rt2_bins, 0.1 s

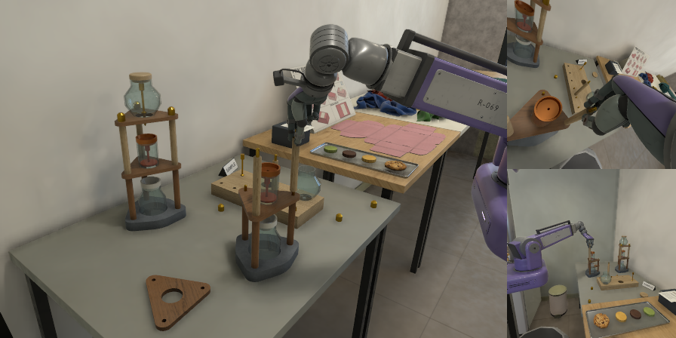R 556 141 312, 1 1 -100, 50 -86 0, 10, tips 15 34 122, 24 59 122, 6 59 123, -8 29 67, -17 31 59. Base. Camera 355 941 587, 32 -86 -40, -93 -36 2

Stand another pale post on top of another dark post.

0 128 128 128 128 128 128 255 128 129 127 128 128 128 128 128 128 128 128 128 128 128 128 128 128 128
